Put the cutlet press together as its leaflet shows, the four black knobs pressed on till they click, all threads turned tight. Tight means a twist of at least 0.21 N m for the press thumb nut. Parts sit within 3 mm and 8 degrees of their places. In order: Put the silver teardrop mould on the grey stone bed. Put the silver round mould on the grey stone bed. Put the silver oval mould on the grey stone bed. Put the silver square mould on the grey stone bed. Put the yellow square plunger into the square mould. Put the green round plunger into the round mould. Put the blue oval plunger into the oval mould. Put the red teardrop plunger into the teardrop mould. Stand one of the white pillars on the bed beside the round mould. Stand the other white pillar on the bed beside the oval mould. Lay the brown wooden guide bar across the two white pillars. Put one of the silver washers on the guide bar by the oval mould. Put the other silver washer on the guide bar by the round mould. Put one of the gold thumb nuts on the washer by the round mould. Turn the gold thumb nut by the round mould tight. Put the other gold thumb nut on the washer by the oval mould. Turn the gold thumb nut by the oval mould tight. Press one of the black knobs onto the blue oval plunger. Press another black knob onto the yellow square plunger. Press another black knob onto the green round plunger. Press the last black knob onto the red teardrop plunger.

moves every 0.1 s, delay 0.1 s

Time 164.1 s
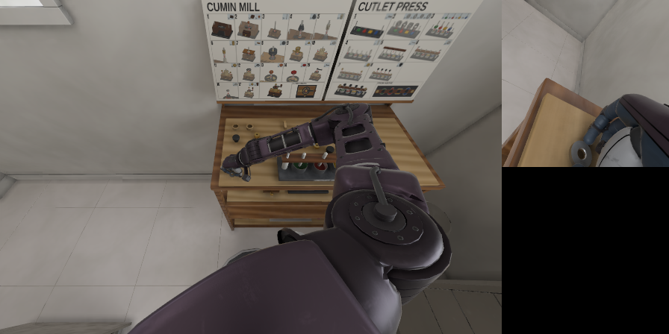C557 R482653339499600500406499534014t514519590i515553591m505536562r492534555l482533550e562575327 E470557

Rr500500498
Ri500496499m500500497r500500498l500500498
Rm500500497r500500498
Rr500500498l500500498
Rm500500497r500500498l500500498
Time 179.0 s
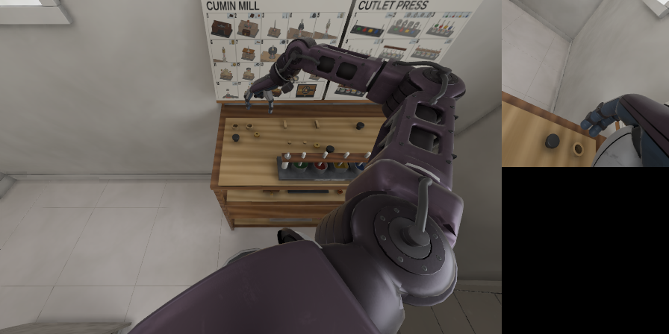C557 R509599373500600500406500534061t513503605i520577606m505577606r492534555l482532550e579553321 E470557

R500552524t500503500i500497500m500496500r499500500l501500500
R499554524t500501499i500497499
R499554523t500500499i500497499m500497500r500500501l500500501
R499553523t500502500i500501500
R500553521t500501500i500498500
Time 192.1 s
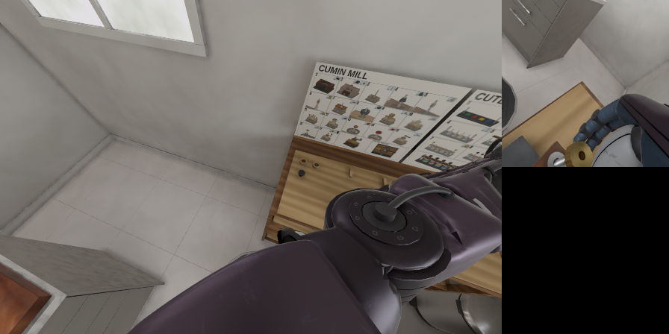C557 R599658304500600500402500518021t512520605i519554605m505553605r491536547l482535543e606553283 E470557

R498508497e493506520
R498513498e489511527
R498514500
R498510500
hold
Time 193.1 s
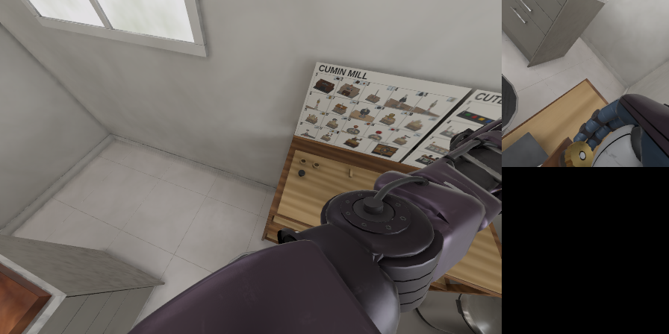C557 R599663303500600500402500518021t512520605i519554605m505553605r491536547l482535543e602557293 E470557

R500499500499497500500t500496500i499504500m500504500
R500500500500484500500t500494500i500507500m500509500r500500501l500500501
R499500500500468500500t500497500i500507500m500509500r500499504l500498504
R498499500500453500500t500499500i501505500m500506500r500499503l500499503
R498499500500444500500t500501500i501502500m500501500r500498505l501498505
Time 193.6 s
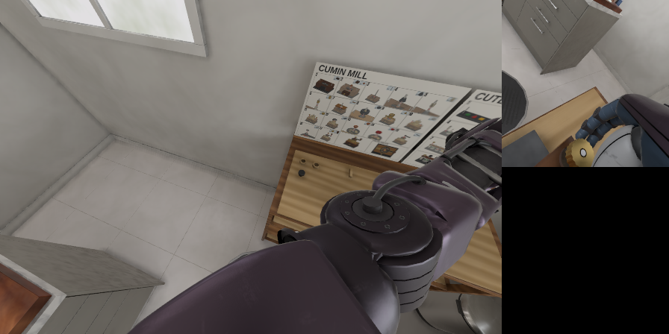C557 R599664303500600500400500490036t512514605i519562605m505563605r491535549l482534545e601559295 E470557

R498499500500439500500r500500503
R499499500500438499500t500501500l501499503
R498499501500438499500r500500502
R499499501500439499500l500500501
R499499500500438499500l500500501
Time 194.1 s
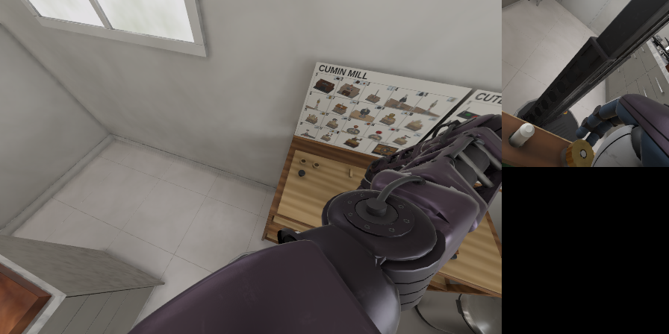C557 R599663303499600500456500410035t513515605i520563605m505563605r492535554l482532549e599560299 E470557

R499499500500438500500r500500501
R498499500500438500500
R498500500500439499500
R498500500500438499500
R498500500500439500500
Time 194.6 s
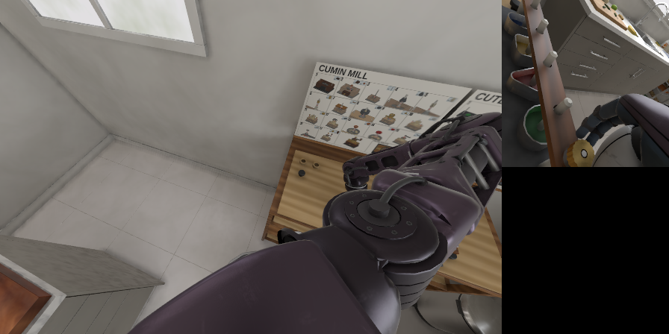C557 R600663303500600500555500417035t513516605i520563605m505563605r492534555l482532550e599560299 E470557

R498499500500439500500
R498499499501440500500
R498499499501446500500
R498499499500454500500
R499499499500472500500
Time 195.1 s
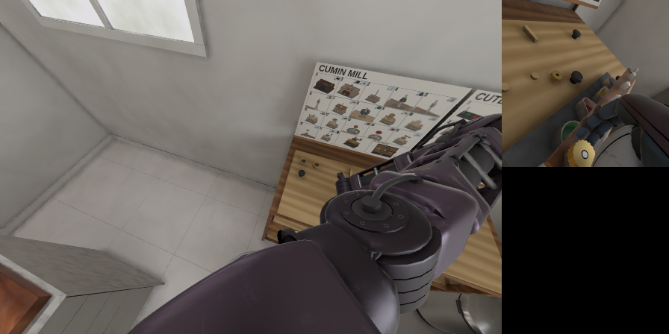C557 R599663304500600500600500499035t513516605i520563605m505563605r492534555l482532550e600559297 E470557

R499500499
hold
hold
hold
hold
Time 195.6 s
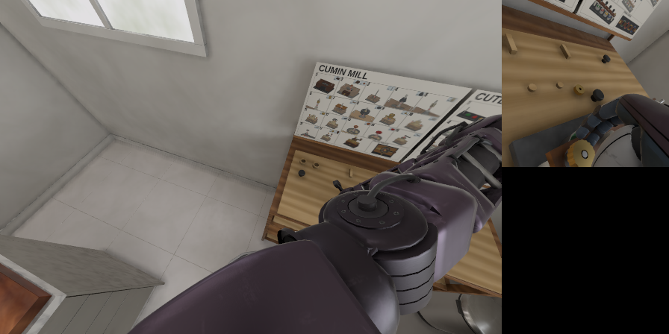C557 R599663304500600500599500516035t513516605i520563605m505563605r492534555l482532550e600558296 E470557

hold
R500500499
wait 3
Rt500506500i500495500m500495500
hold
Ri500495500m500495500
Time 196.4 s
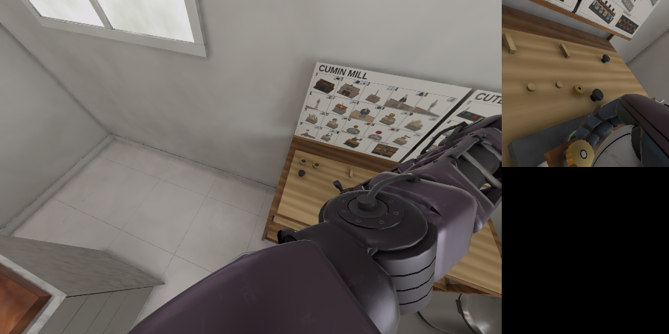C557 R599664303500600500599501516028t513519605i520560605m505559605r492534555l482532550e600558296 E470557

Ri500495500m500495500
Rt500500499i500495500m500495500
Rt500506498i499498499m500498499
Rt501513497i499497499m500496498r500500498l500501498
Rt501517496i499496498m500495497l501500498
Rr500500498
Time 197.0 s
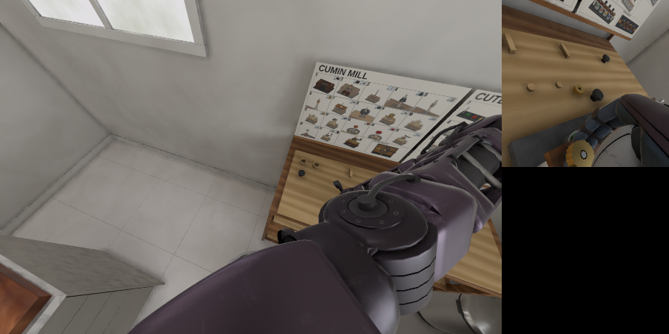C557 R599664303499600500599501516022t513521604i520556605m505556605r492534554l482533549e600559296 E470557

Ri499494498m500493497r500500498l501500498
R500499500500510500500t500510498i500496499m500495498r500500498
R500499500500528500500r500500498l500500498
R499499500500545500500t501511497m499495498r500500498l500500498
R499499500500555499500t502514496i499496499m499494498r500500498
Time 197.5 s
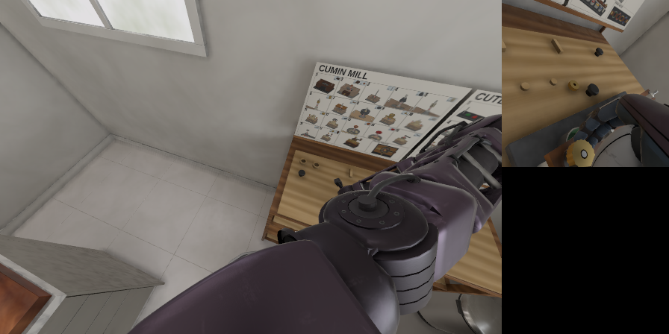C557 R600664303499600500600501493022t512521604i520555605m506556605r492534551l483533546e600559297 E470557

R499499499500560500500t503515496i499495499m499493498r500500498l500500498
R499499499500562500500t503515496m500493498r500500498l500501498
R499499499499562500500r500501498
R499499499499561500500
R499499500500561500500l500501499
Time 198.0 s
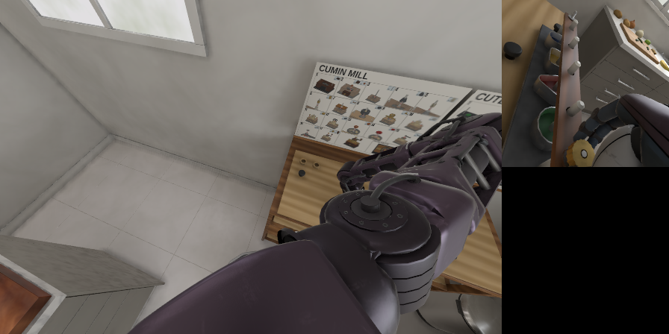C557 R600664303500600500556500417021t512522604i520555605m505556605r492534549l482534544e599560299 E470557

R499499500500562500500
R499499499500562500500t503515496r500501499
R499499499500562500500
R499499499500562500500
R499499500501562500500
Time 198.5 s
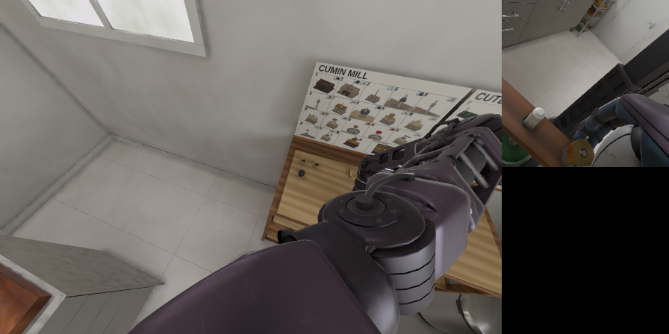C557 R599664303500600499448499414021t512522604i520555605m505556605r492536547l482535543e599560298 E470557

R499499500501561500500
R499499500500561500500
R499499500500561500500
R498499500500561500500
R498499500500559500500
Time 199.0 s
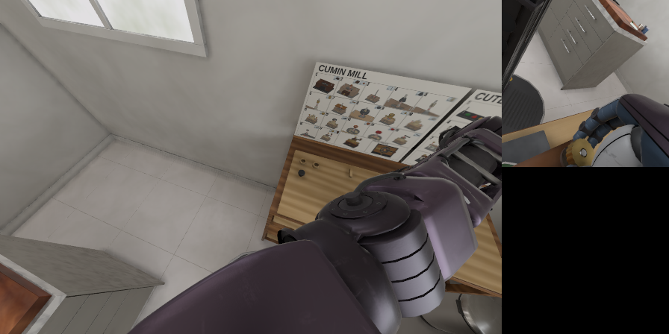C557 R599664303499600500400499490021t513522604i520556605m505556605r492536547l482535543e600559296 E470557

R499499500500556500500
R499499500500542499500
R499499500500522499500
hold
R499499500500501500500i498493498l500501500
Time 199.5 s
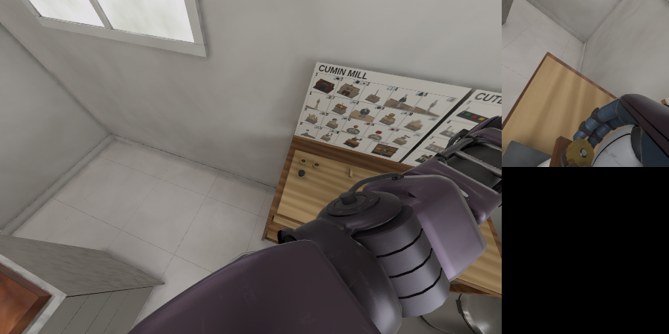C557 R600664303500600500423500564021t513523604i520556605m505556605r492536547l482535543e602556294 E470557

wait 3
Rt501507498i500496499m500496498
Rt500501500i501500500m500499500
Rt500498500i500502500m500502500
Rt500496500i499504500m500504500
R498500500t500494500i499506500m500506500r500500501l500499502
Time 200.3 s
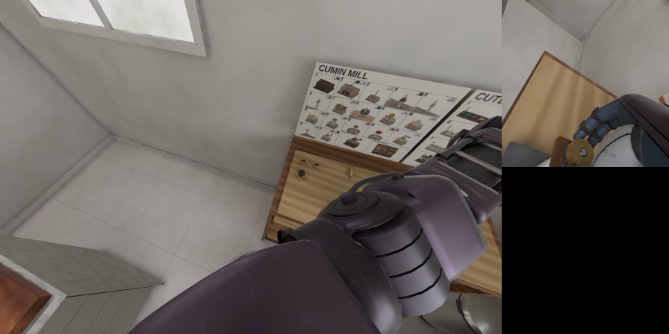C557 R600664303500600500423500564024t513521605i521558605m505558605r492536547l482535543e602556293 E470557

Rr500499504l500499503
Rt500497500i500503500r500499503l501498505
Rr500498505l500499502
Rr500500503l501498503
Rr499501503l500499502
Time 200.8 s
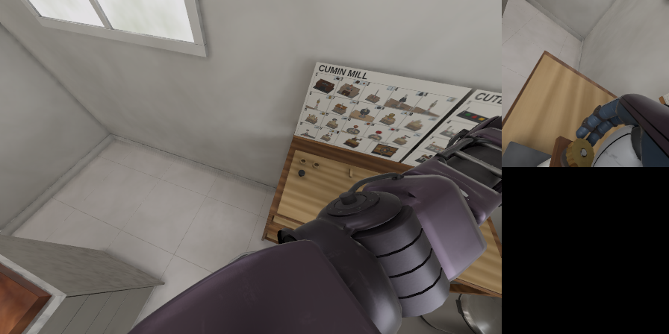C557 R599664303500600500423500564035t513516604i520563605m505563605r492534552l482533547e602556294 E470557

R499499500500490500500r500500502
R499499500500472500500l500500502
R499500501500455500500
R499500501500445500500r500499501
R499500500500440500500
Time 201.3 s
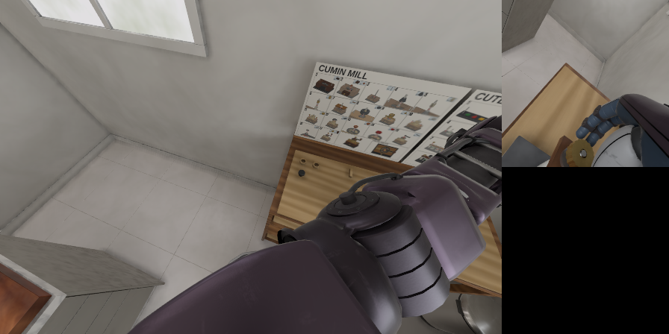C557 R599664303500600500407500536035t513516604i520563605m505563605r492534554l482532549e601557295 E470557

R499500499500439500500
R499499500500438500500
R498499500500439499500
R498500500500439499500
R498500500500439499500
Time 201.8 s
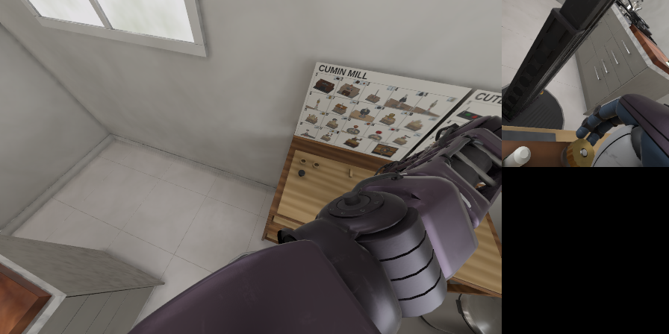C557 R599664303499600500427500431035t513516604i520563605m505563605r492534555l482532550e599560298 E470557

R498499500500438500500
R498499500500438500500
R498499500500438499500
R498500500500439499500
R498500500500439500500
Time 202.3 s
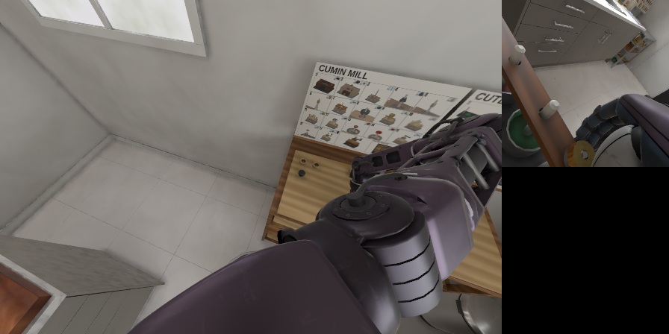C557 R600664303500600500523500403035t513516604i520563605m505563605r492534555l482532550e599560299 E470557

R498500500500439500500
R498499500500438500500
R498499499500439499500
R497499499500440500500
R497500499500444500500
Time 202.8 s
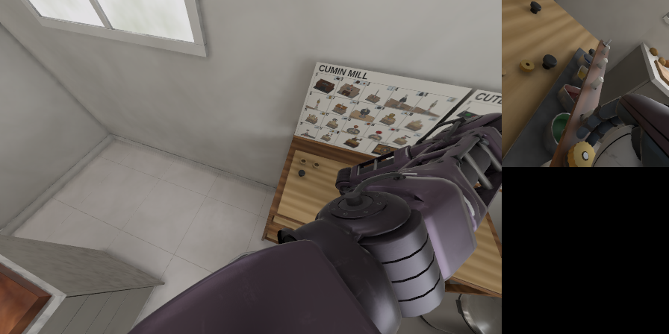C557 R600664304500600500595500469035t513516604i520563605m505563605r492534555l482532550e599559298 E470557

R498500499500459500500
R498500498500478500500
hold
R499499499
hold
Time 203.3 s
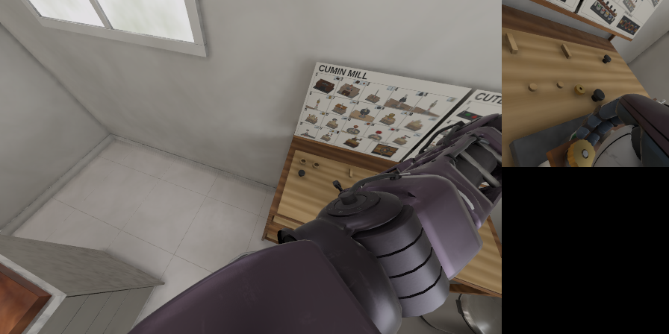C557 R599664304499600500599501517035t513516604i520563605m505563605r492534555l482532550e600559297 E470557

Rt500505500i500494500m500495500
Ri500490500
Ri500495500m500495500
Rt500504500i500495500m500495500
Rt500501500i500500499m500495500
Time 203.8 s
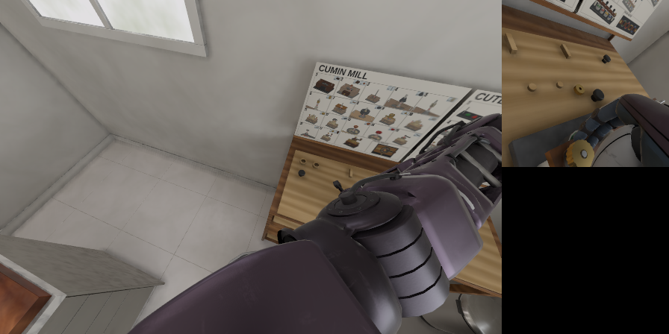C557 R599664303499600500599501517025t513520605i520557606m505557606r492534555l482532550e600558297 E470557

Rt500504499i500496499m500498499
Rt500508498i499495499m500497498r500500498l500501498
Rt501510498i499494499m500497498l501500498
Rt501511498i499493499m500495499r500500497
Rm500495499l501500498
R499500500500502500500i499493498m500495498r500500498
R499500500500513500500t501511497r500500498l500500498
R499500500500526500500i499493498m500495498r500500498l500500498
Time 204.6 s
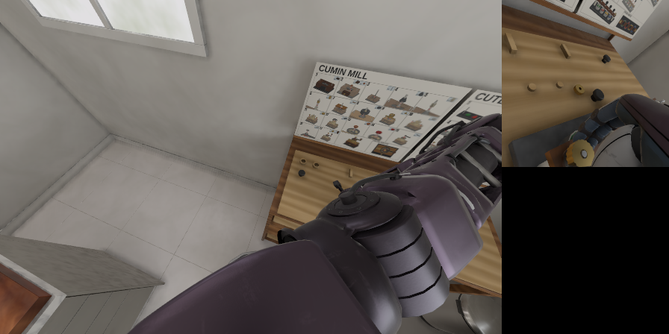C557 R599664303499600500599501515021t513521605i520555605m505556605r492533552l483533547e600559297 E470557

R499499500500542499500t501512497r500500498
R499499499500554499500r500500498l500501498
R499500499500560500500t502514496m500495498r500501498
R499500500500561500500t503515496i498492498m500494498
R499499499500561501500l500501499
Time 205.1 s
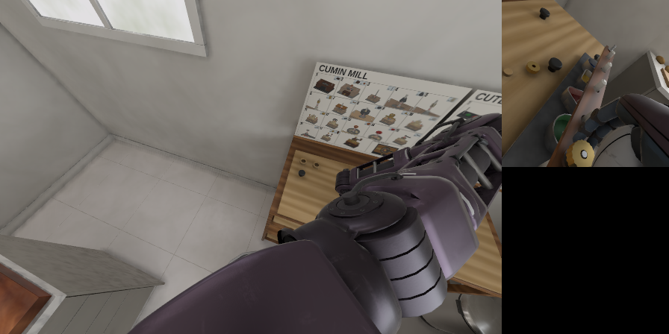C557 R600664303500600500585500448021t512521604i521554605m505556605r492534549l482534544e599559298 E470557

R499499499500562501500r499501499
R499499500500561500500
R498499500499561500500
R498499500499562500500
R499500500500561500500
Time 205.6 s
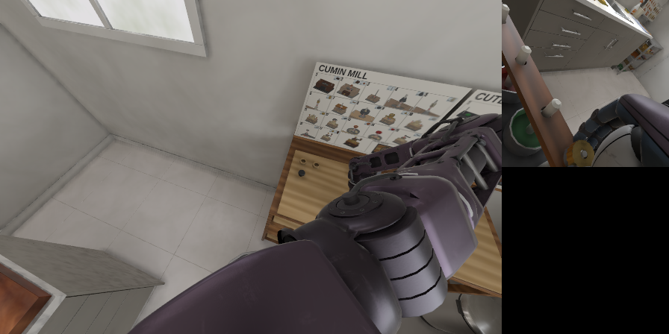C557 R599664303500600500488500401021t513522604i520555606m505556605r491535548l482535543e598560299 E470557

R499499500500561500500r500501499
R498499500501561500500
R498499500501561500500
R499499500500561500500
R499499501500562501500
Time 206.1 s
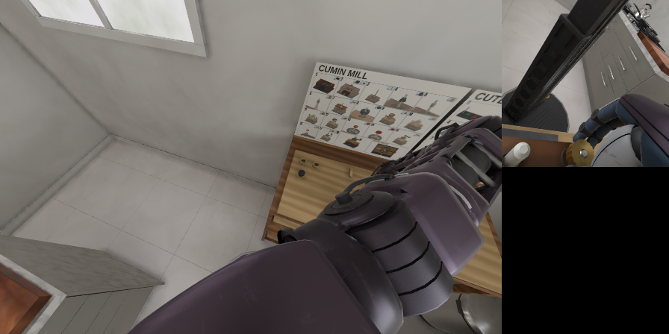C557 R599664303500600500413500450021t513522604i520555606m505556605r491536547l482535543e600560297 E470557

R498499501500561500500
R499499501501561500500
R499499501500561500500
R499499501500562500500
R499499501500562500500
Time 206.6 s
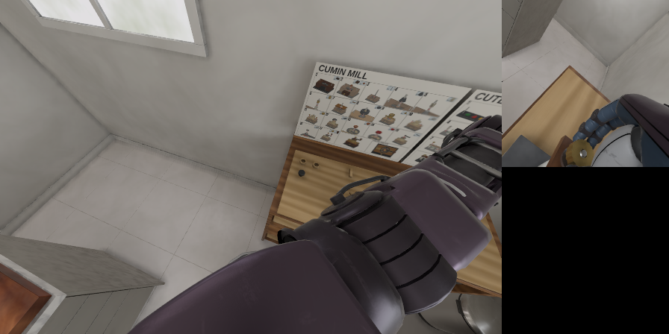C557 R599664303499600500418500558021t514522604i520555606m505556605r491536547l482535543e601557295 E470557

R499499501500562499500
R499499501500561499500
R499499501500562499500
R499499501500560500500
R499499500500552500500
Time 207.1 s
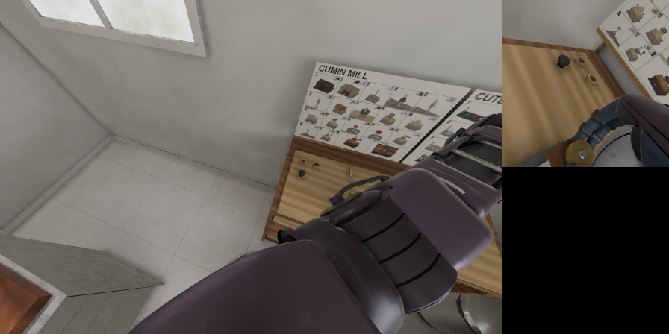C557 R599664303499600500509500600021t513522604i520555606m505555605r491536547l482535543e601556295 E470557

R499499500500539499500
R499499500500522499500
R499499500500509500500
R499499500500502500500
hold
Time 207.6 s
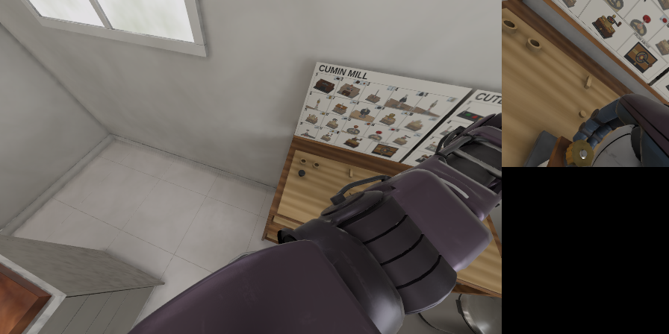C557 R599664303499600500553500585021t513522604i520555606m505556605r491536547l482535543e601557295 E470557

hold
R500500499t501507498i499495499m500497499
R501500498t500501500i500500501m500499500
Rt500498500i500502500m500502500
R500500499500498500500t500496500i500504500m500504500
R500500499500488500500t499494500i499508499m500507500r500500501l500500501
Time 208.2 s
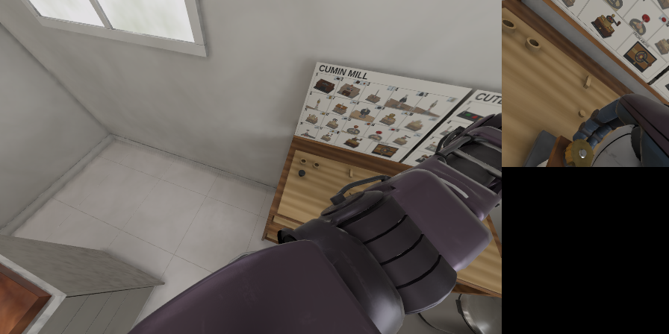C557 R600664303500600500552500585025t514520605i520557606m505557605r491536547l482535543e601557295 E470557

R499500499500474500500i499507499r500497503l500499503
R499499500500458500500t499498500i500504499m500503500r500499505
R499499500500446500500r500499503l501499505
R499499500500440500500i500499500r500500502
R499500499500439500500i500499500r500500502l501499503
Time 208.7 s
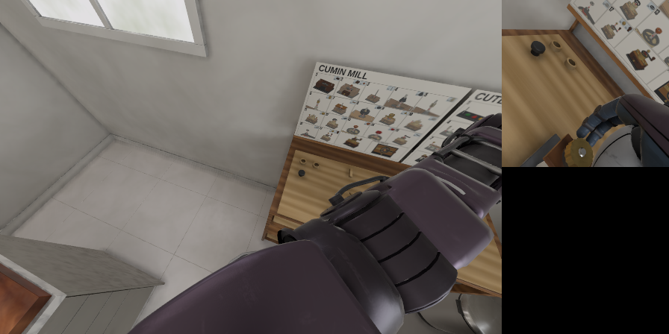C557 R600664303500600500494500600035t513516604i520564605m505563605r491534551l482533547e602556295 E470557

R499500499500439500500
R499500499500439500500r500500502l500500501
R498499500500438500500r500500502l500500501
R498499500500439500500
R498500500500439500500r500500502
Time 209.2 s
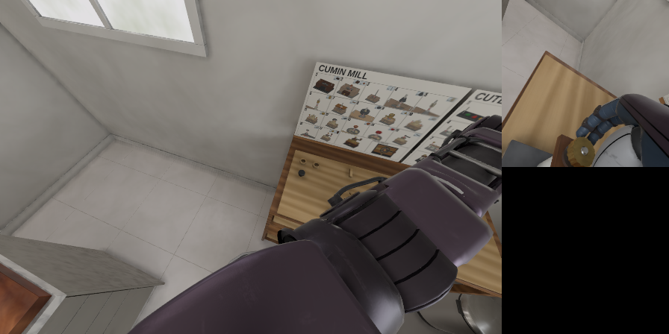C557 R600664303499600501411499546035t512516604i520563605m505563605r492534554l482533550e601558295 E470557

R499500500500439500500r500500501
R499500501500438500500
R499499501500439499500
R498499501500439499500
R497499501500439500500
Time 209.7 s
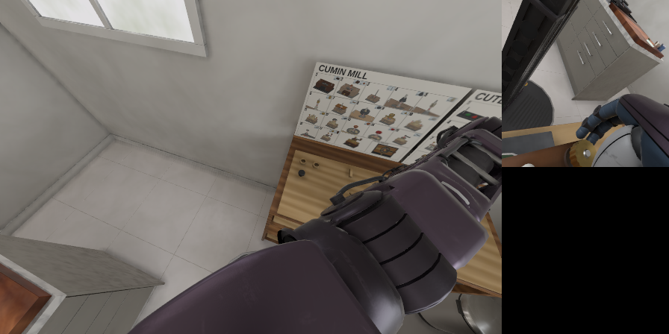C557 R600664302500600500415500447035t512516604i520563605m505563605r492534555l482533550e599560297 E470557

R497500501499438500500
R498500501500438500500
R498500501500438499500
R498499501500439499500
R497499501500439500500
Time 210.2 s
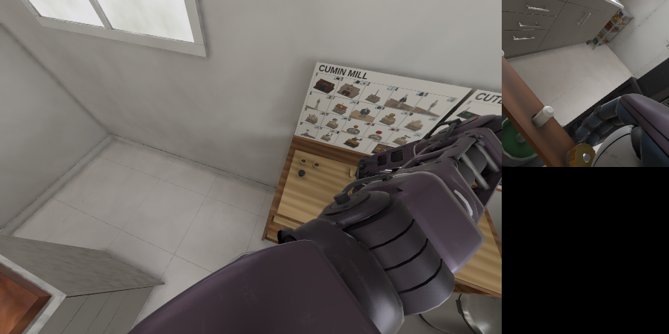C557 R600664303500600500503500400035t512516604i520563605m505563605r492534555l482533550e599560299 E470557

R497499500500439500500
R497500500500438500500
R497500500500438500500
R498500500501438500500
R498499500501441500500
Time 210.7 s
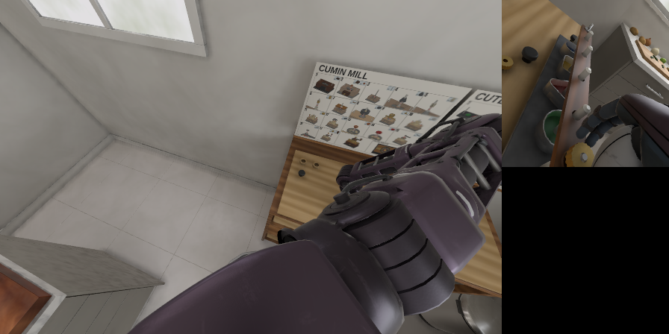C557 R600664303500600499588500452035t512516604i520563605m505563605r492534555l482533550e599559298 E470557

R497499499500450500500
R497499499500462500500
R498500500500477500500
R499500500
hold
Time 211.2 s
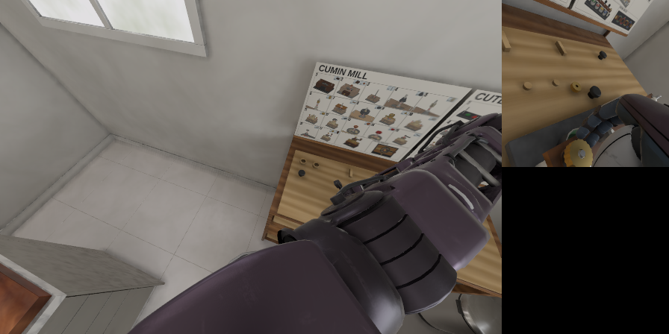C557 R600664303500600500599500516035t512516604i520563605m505563605r492534555l482533550e600559297 E470557

hold
Rt500505500i500490500m500495500
hold
Rt500505500i500495500m500495500
Rt500499500i500499500m500495500
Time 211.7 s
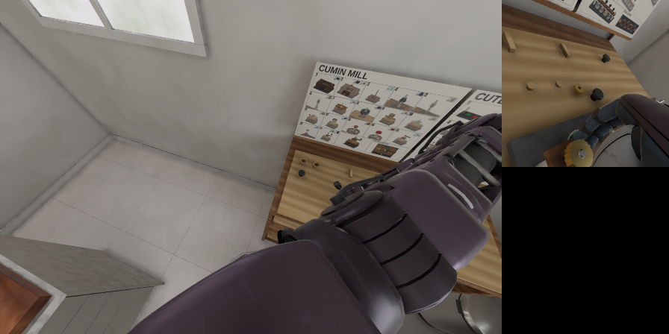C557 R600664303500600500599500516026t513519605i520556606m505558605r492534555l482533550e600559297 E470557

Rt500502499i500498499m500499499
Rt501508499i499494499m500497499r500500499l500500499
Rt501514497i499492498m500496498r500500497l500500498
Rt501515496i499492498m500495498l501500498
Rt501516496i499491498m500495498l501500498
Rt501513497i499492498m500496499r500500498l501501498
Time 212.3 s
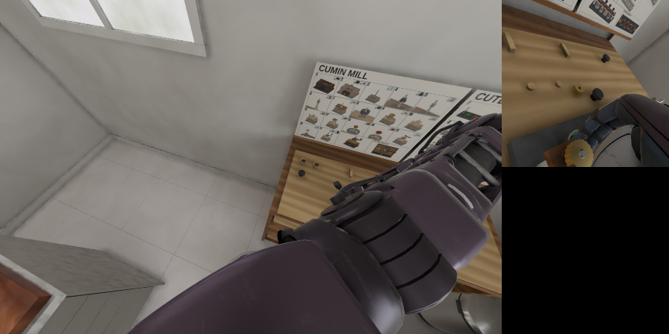C557 R600664303500600500599500516022t513521604i520555605m505555604r492534553l482533549e600559297 E470557

R500499500500506500500t500510498i499493498m500497499r500500498
R500499500500518500500r500500498l500500498
R500499500500534500500r500500498l500500498
R499499499500549500500t502512497r500500498
R499499499500558500500t504514497i499493498m500497499r500500498l500500498
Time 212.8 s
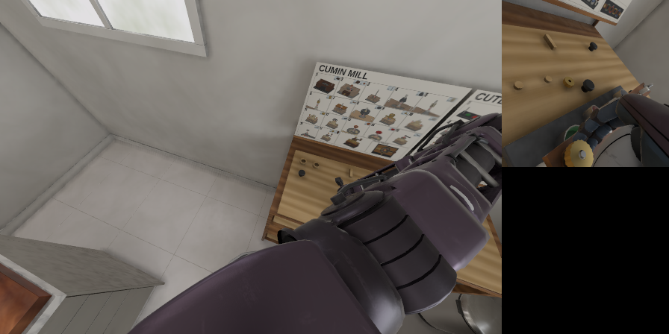C557 R600664303499600500599501486021t510520604i520554605m505554604r492534550l482533546e600559298 E470557

R499499499500561500500t505516496m500496499r500501498
R500499500499561500500i498492498l500501498
R500499500499562500500
R500499500500563500500r500501499
R500499500500562500500t505516496l500501499
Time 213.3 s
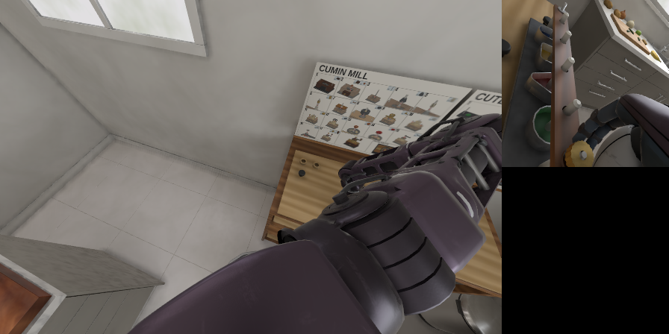C557 R600664303499600500539500408021t511520604i520553605m505554605r492534548l482534543e599560299 E470557

R500499499500562500500
R500499499500561500500
R501499499500561499500
R501499499500562500500
R501499499500562500500t506515496m499495498r499501500
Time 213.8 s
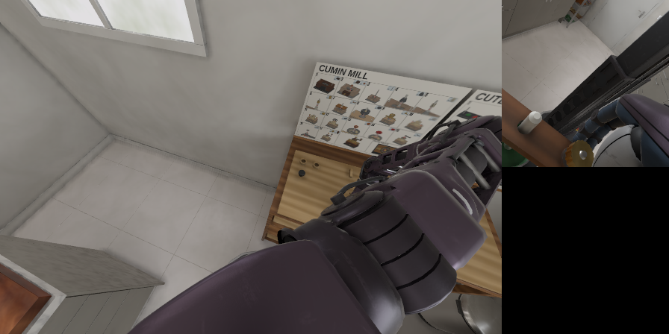C557 R599664303500600500441500420021t511521604i520554606m505555605r492535547l482535542e599561298 E470557

R501499499500562500500
R501499499500561500500
R501499499500562500500
R500499499500561499500
R500499498500562499500
